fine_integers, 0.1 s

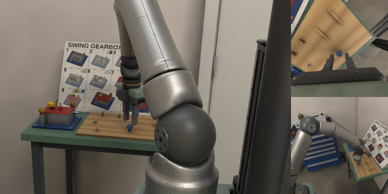R 182 -526 49, 0 0 -100, -70 71 0, 36. Base. Camera 103 604 502, 2 -95 -31, -100 -4 4
18233,-52599,4873,11856,-29062,42,3600,0,0,0

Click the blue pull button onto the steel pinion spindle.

18287,-52684,4173,11836,-29068,39,3600,4,0,1
